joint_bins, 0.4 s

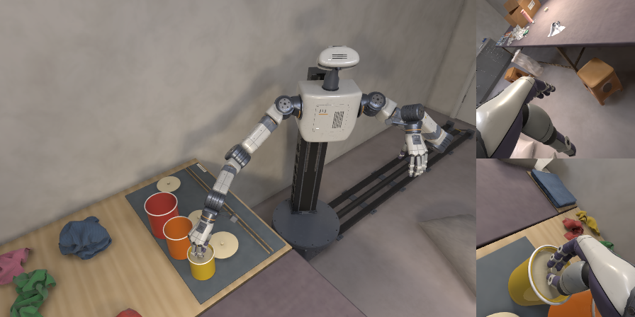R joints 50 45 -21 49 28 -58 22, 679 -626 131, 6 -9 -99, 82 -56 10, 10, tips 15 36 124, 25 59 126, 5 62 126, -10 43 56, -22 41 51. L joints 55 53 -23 135 64 -113 53, 441 250 342, 0 0 -100, -100 0 0, 96, tips 15 12 123, 21 -106 124, 4 -106 125, -13 -107 122, -28 -104 102. Torso joints 680. Base. Camera 1499 -494 1253, -78 2 -62, 4 100 -2

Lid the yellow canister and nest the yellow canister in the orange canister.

129 128 128 127 128 129 127 72 128 121 128 128 135 128 129 132 128 128 127 132 127 127 131 128 128 128 128 128 128 128 255 128 128 128 128 128 128 128 128 128 128 128 128 128 128 128 128 128 128 128
